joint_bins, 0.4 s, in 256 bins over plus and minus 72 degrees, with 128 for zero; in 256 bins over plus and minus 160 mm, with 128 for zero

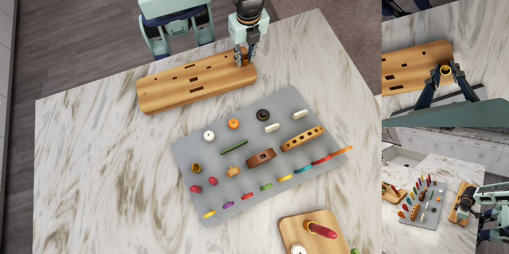R joints -78 39 -56 120 46 47 167, 377 225 65, 0 1 -100, -12 99 1, 29. Torso joints 439. Camera 811 76 700, -33 -11 -94, 16 97 -17

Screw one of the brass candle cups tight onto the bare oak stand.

127 128 128 128 127 128 128 80 128
